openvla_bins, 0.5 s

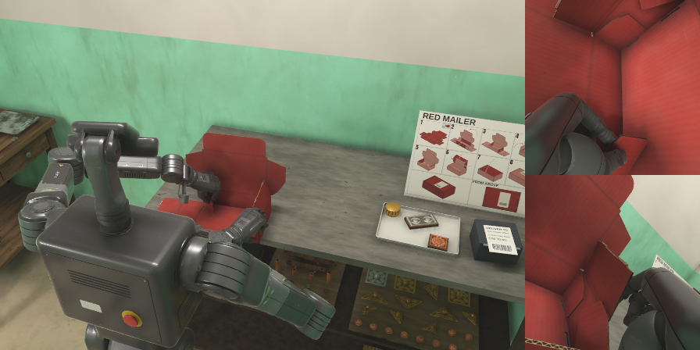R -20 160 1497, 36 33 87, 43 -89 15, 48, tips 15 3 124, 15 89 125, 6 44 74, -10 40 66, -21 39 60. L -178 86 1656, -4 57 82, -97 17 -16, 0, tips 17 -40 124, 17 -51 125, 6 -45 62, -10 -43 56, -22 -42 50. Base. Camera 1944, -3 -80 -60

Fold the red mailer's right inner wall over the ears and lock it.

129 113 139 117 100 116 127 128 128 128 128 129 128 128 128 128 128 128 128 128 128 128 128 128 128 128 128 128 0 128 128 128 128 128 128 128 128 128 128 128 128 128 128 128 128 128 128
